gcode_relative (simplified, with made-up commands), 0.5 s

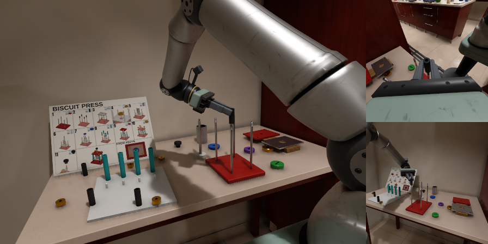R 483 -48 243, -61 -68 -41, -75 66 0, 16. Base. Camera -114 316 387, 92 -31 -24, -34 -94 -6

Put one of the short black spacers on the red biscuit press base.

G91 G1 X0.3 Y1.2 Z-10.2 A0.0 B0.0 C0.0 S0.1
